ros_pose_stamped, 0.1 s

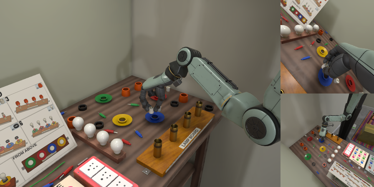R 517 -281 940, 1 -1 -100, 100 -6 1, 12, tips 20 41 148, 31 73 150, 9 72 150, -14 50 68. Base. Camera 304 496 1447, 28 -83 -48, -94 -33 1
pose: {position: {x: 0.5170, y: -0.2813, z: 0.9400}, orientation: {x: 0.728, y: 0.686, z: 0.001, w: 0.006}}
gripper: {position: 0.0125}
thumb: {thumb_x: 0.0200, thumb_y: 0.0410, thumb_z: 0.1484}
index: {index_x: 0.0312, index_y: 0.0733, index_z: 0.1496}
middle: {middle_x: 0.0087, middle_y: 0.0717, middle_z: 0.1499}
ring: {ring_x: -0.0135, ring_y: 0.0501, ring_z: 0.0684}
base: {forward: 0.0000, left: 0.0000, turn_left: 0.000}

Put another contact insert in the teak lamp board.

pose: {position: {x: 0.4828, y: -0.2548, z: 0.9551}, orientation: {x: 0.669, y: 0.743, z: -0.002, w: 0.001}}
gripper: {position: 0.0002}
thumb: {thumb_x: 0.0209, thumb_y: 0.0531, thumb_z: 0.1445}
index: {index_x: 0.0303, index_y: 0.0685, index_z: 0.1480}
middle: {middle_x: 0.0082, middle_y: 0.0647, middle_z: 0.1470}
ring: {ring_x: -0.0135, ring_y: 0.0511, ring_z: 0.0678}
base: {forward: -0.0001, left: 0.0000, turn_left: 0.000}
